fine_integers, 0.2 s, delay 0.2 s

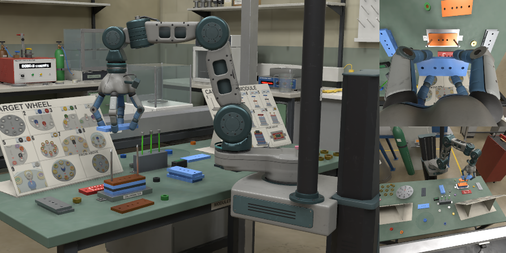R 529 217 1072, 0 0 -100, 86 51 0, 70, tips 0 -44 157, 44 0 157, 0 45 157, -45 0 157. Base. Camera -549 1473 1342, 54 -83 -16, -84 -55 1
52929,21702,107220,15615,27247,-24,7015,0,-4427,15663,4430,0,15684,0,4488,15706,-4502,0,15689,0,0,0

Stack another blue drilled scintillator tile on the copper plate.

49689,22599,103716,15585,27262,-36,5527,0,-2973,15280,2060,0,14924,0,2114,14942,-2234,0,14995,12,1,0
